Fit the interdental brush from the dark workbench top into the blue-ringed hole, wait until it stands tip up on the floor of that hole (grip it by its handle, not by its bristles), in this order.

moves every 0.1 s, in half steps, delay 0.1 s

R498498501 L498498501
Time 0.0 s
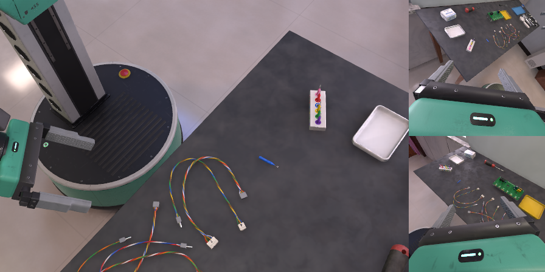C560 R443654319582557501514482403110e321675323 L548648450491562422403478493110e508665557

R506500506501502502500
R520506514503506505500
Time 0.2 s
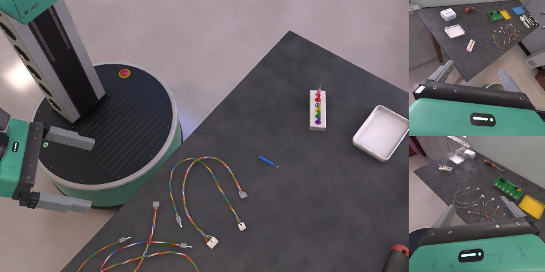C560 R443654319582558501514482403110e322675323 L548648450491562422403478493110e508665557

R546516526507514507500
R572526538512524512500
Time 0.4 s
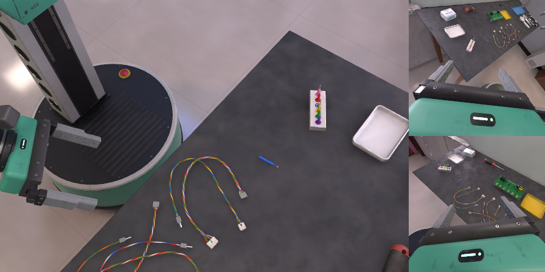C560 R446655320580559500512484402110e324675323 L548648450491562422403478493110e508665557

R590534548514530515500
R596540549513532518487
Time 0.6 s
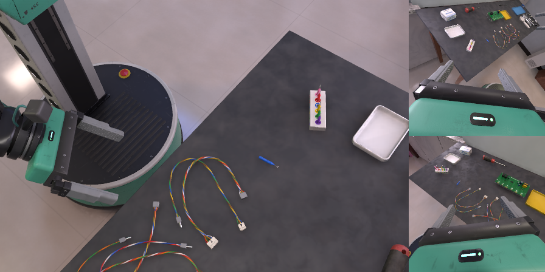C560 R455658325577563495503489401110e334677321 L548648450491562422403478493110e508665557

R597548551512532516500e644530517 L497498502
R593552548511532514475
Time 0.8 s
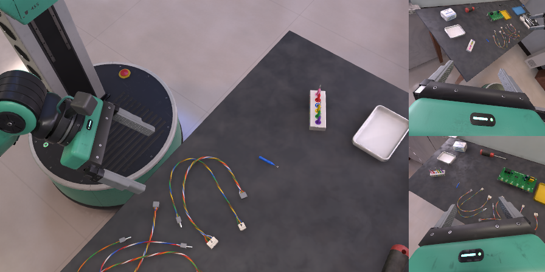C560 R468665331571570488489494401097e356681322 L548648450491562422403478493110e508665557

R590558548511534514500
R589564546510536513478
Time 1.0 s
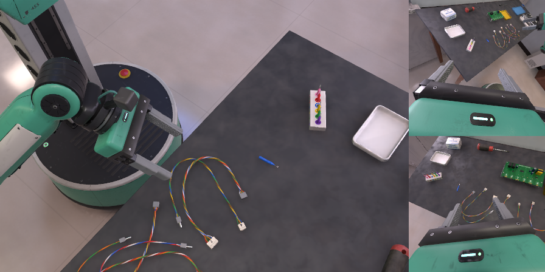C560 R476669335566573484480497402077e363683324 L548648450491562422403478493110e508665557

R587570545509536511500
R583572543507534512478e592496535
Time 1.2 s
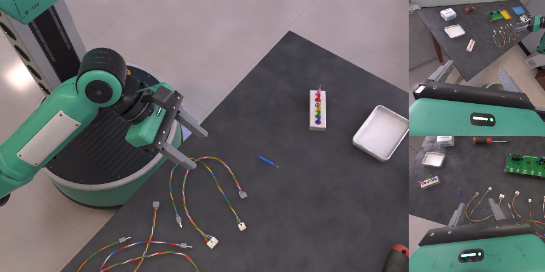C560 R488678341559577477464499407055e381686331 L548648451491562422403478493110e508665557

R575570538506532510500e577476518
R564566531504526507491e563470511
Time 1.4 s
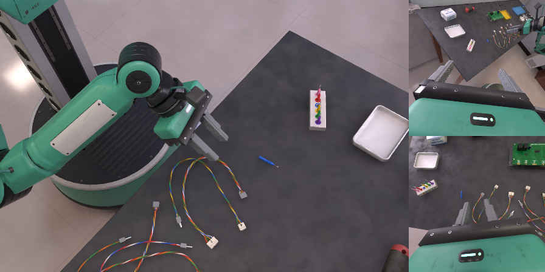C560 R496686346552580472453499412034e389683333 L548648451491562422403478493110e508664557

R546554526505518504500e544486515
R528534515
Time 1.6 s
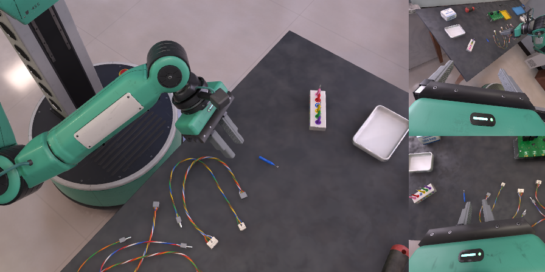C560 R502692349549582469447499415026e394681335 L548648451491562422403478493110e508665557

R511518507
R503508501
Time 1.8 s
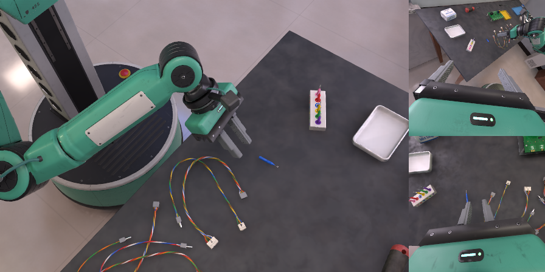C560 R504694350548582469446500416026e396682336 L548648451491562422403478493110e508664557

hold
hold
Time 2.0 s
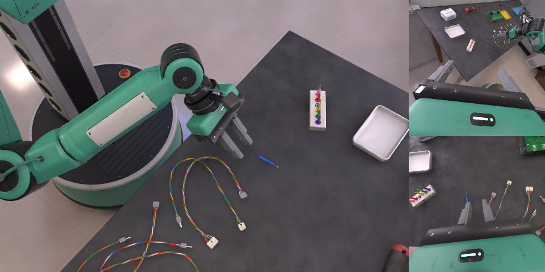C560 R504695350548582469447500416026e396682336 L548648451491562422403478493110e508664557

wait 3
R494496499
hold
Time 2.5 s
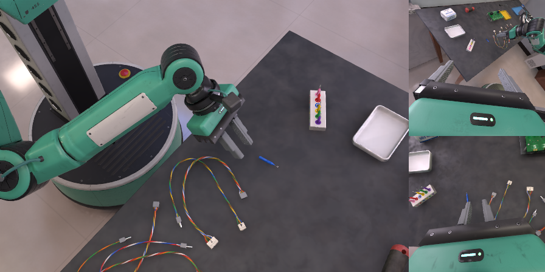C560 R504694350548582469447500415026e395682336 L548648451491562422403478493110e508665557

R496496500
hold
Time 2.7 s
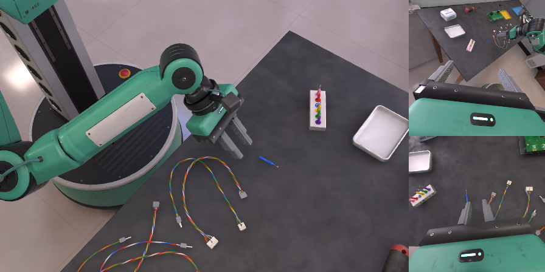C560 R504694350548582469447500415026e395682336 L548648451491562422403478493110e508665557

hold
R500500500
R511508503
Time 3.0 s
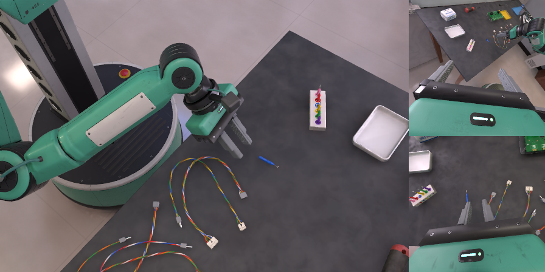C560 R504694350548582469447500415026e395682336 L548648451491562422403478493110e508665557

R525518506e518488503
R539532509e528480504
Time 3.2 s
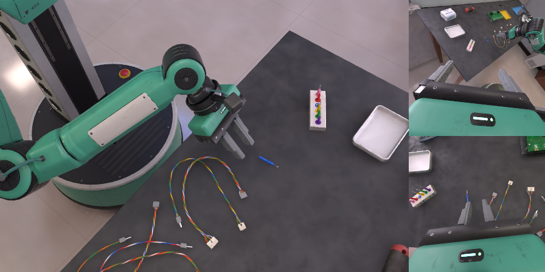C560 R506696350548582469447500415026e396682336 L548648451491562422403478493110e508665557

R546544509e533490515
R542554512500502500500e529498520
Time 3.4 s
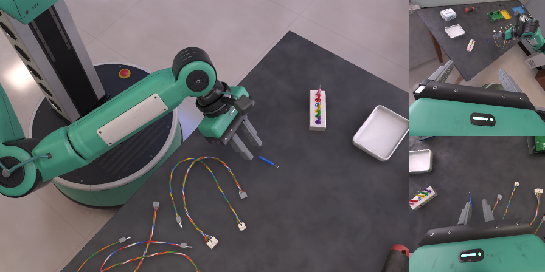C560 R512701352548582469446500416026e400680337 L548648451491562422403478493110e508665557

R532556511e523492511
R519546505e512494504
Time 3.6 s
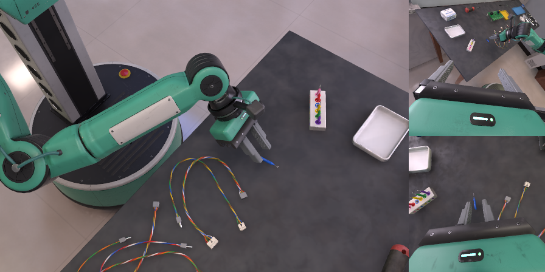C560 R516707353548582469446499416026e403679339 L548648451491562422403478493110e508665557

R507532500
R500522500
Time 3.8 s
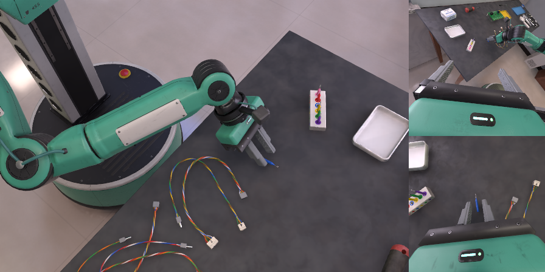C560 R517711353548582469446499416026e403679339 L548648451491562422403478493110e508665557

R498516501
R498508501
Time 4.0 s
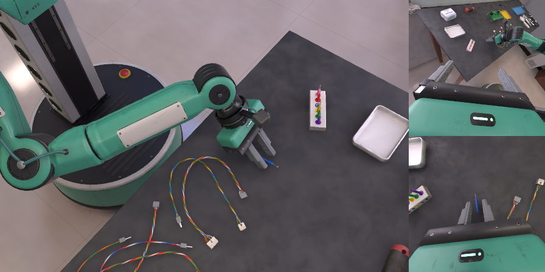C560 R517713353548582469446500416026e403680340 L548648451491562422403478493110e508665557

R497504499
hold
